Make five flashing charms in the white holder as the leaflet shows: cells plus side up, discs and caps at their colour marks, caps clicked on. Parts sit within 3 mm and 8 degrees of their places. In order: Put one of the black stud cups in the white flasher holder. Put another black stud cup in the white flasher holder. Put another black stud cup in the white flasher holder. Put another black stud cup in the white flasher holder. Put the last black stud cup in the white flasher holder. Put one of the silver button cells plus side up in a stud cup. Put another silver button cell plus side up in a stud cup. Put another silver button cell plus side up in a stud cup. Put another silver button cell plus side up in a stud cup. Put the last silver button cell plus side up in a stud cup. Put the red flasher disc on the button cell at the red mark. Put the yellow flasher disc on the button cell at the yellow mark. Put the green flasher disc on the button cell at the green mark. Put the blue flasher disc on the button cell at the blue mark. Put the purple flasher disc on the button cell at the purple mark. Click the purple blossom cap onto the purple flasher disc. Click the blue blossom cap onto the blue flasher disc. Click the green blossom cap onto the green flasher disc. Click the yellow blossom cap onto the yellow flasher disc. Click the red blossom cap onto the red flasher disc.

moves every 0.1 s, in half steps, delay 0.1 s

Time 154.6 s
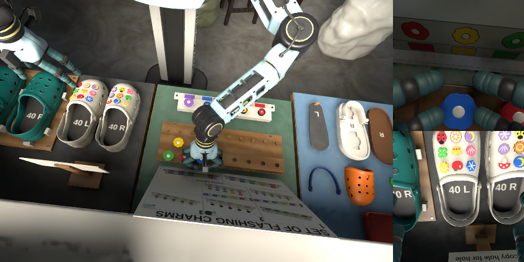C569 R409619329500600500599500484112t519434631i519566631m481566631r481434631e363575389 L513675281500594466400501503018t519517609i519482609m481481609r481521609e567598349

Lt500499499i500502499m500502499r500497499
Lt500497498i500504497m500506497r500493497
L502496503t500496497i500505496m500509496r500491496
L502478503
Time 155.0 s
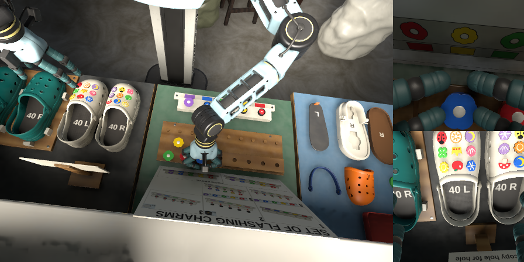C569 R409619329500600500599500484112t519434631i519566631m481566631r481434631e363575389 L513675281500594466400501503010t519513608i519487607m481481609r481521609e567598349

L502456511t500498499
L504442535i500501500e528468511
L507444566
L512462593
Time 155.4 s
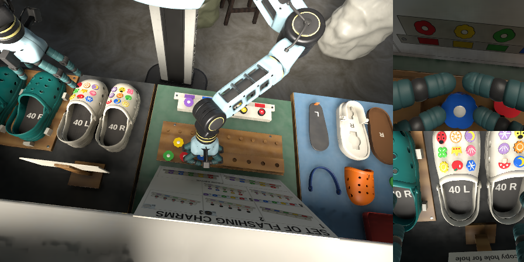C569 R409619329500600500599500484112t519434631i519566631m481566631r481434631e363575389 L513668284500594466400501503004t519510606i519490605m481481609r481521609e569596349

L513480607
L514494613
L512498614
L512500614
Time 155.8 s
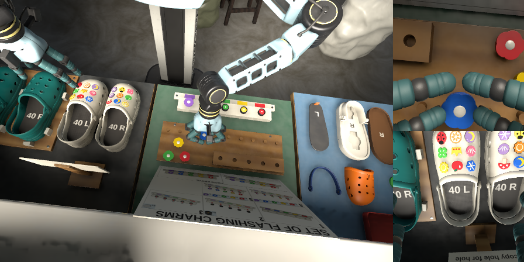C569 R409619329500600500599500484112t519434631i519566631m481566631r481434631e363575389 L515664301499594465400500503004t519510606i519490606m481481609r481521610e579593356

L512500617
L512502617
L511504612
L511510592
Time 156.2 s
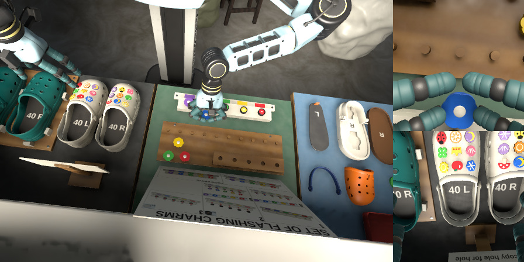C569 R409619329500600500599500484112t519434631i519566631m481566631r481434631e363575389 L517664321499594465400500503004t519510606i519490606m481481609r481521610e587593363

L508516568e513504518
L505514539e507500508
L501508518
hold
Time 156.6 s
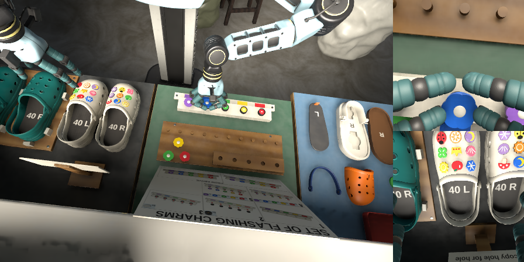C569 R410619329500600500599500484112t519434631i519566631m481566631r481434631e363575389 L518666331500594466400500503004t519510606i519490606m481481609r481521610e590594368

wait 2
L502500503
L504502502
L504504502
L502506503
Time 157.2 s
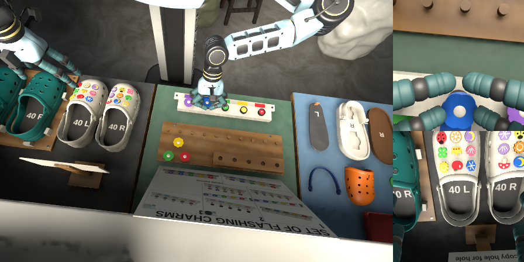C569 R409619329500600500599500484112t519434631i519566631m481566631r481434631e363575389 L518667331500594466400501503004t519510606i519490606m481481609r481521610e590594368

L501510502
L499514503
L501520502
L501522502m500508496
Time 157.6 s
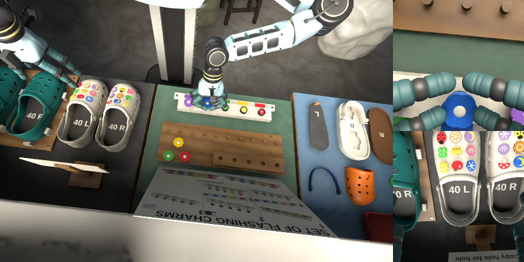C569 R409619329500600500599500484112t519434631i519566631m481566631r481434631e363575389 L519668332500594466400501503004t519510606i519490606m481481609r481521610e590594368

L502520503
hold
L502510503
L502502503
